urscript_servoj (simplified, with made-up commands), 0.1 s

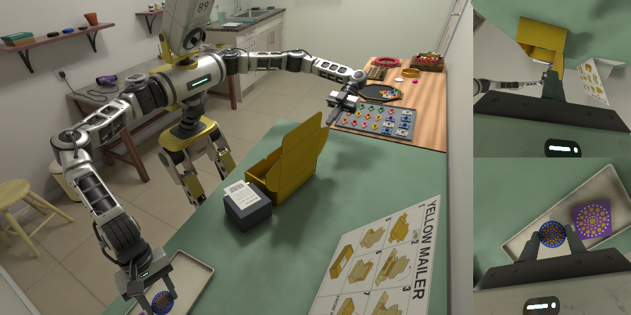R joints 97 66 -115 66 97 -54 10, 535 -527 63, 34 -6 -94, -17 -99 0, 49. L joints 81 51 -87 55 148 -87 85, 528 265 164, -4 -87 -50, 100 -5 0, 0. Torso joints 396. Base. Camera 875 -536 672, -59 52 -62, 72 69 -10
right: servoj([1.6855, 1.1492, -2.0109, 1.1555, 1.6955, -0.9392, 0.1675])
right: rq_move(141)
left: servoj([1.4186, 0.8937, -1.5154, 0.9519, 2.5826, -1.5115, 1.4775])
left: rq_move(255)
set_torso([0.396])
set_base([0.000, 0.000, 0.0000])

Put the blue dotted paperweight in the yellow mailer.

right: servoj([1.7380, 1.1676, -1.9962, 1.1900, 1.6703, -0.9984, 0.1871])
right: rq_move(164)
left: servoj([1.4181, 0.8961, -1.5153, 0.9548, 2.5835, -1.5107, 1.4765])
